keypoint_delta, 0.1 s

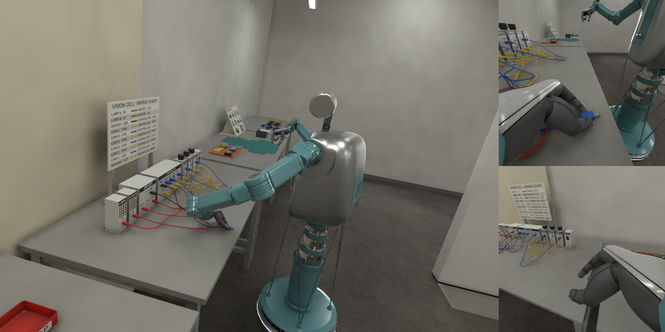R 254 462 2008, -15 74 -65, -97 0 22, 16, tips 15 25 124, 15 69 125, 7 43 74. L -5 681 1172, 67 74 4, 6 0 -100, 3, tips 16 -35 124, 16 -61 125, 7 -44 69. Base. Camera 694, 5 31 95, 99 -14 0

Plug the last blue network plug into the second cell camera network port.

R500500500504500499495500501t500500500i500500500m500500500 L499500508500500504501500495t501488496i502514495m500500498 B500500500
